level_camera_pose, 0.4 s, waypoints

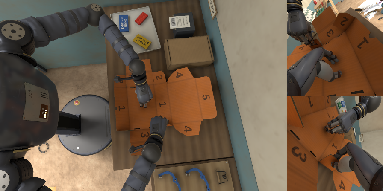R 96 832 48, 48 88 7, -15 0 99, 0, tips 15 41 124, 21 53 125, 8 53 125, -10 42 56, -22 42 51. L -8 882 187, 2 100 1, -28 0 96, 30, tips 17 -25 125, 24 -69 126, 6 -70 125, -10 -40 66, -22 -39 59. Base. Camera 902, 0 97 23, 100 0 0
R524708262548588507485500599000t500500500i500500500m500500500r500500500l500500500 L498720297502600501472500596030t500500500i500500500m500500500r500500500l500500500 B500500500

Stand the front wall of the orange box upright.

R518709262568572511484500599000t504528486i499485493m498488493 L498722297502600501472499596031t497501499i500499500
